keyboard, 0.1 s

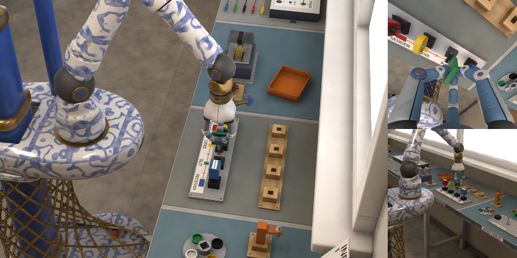R 73 1277 1339, 0 100 0, -18 0 -98, 4, tips 0 -14 144, 6 5 142, -5 6 142. Base. Camera 1404, 0 68 73, 100 0 0

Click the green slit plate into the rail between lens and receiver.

> f1 w1 z20
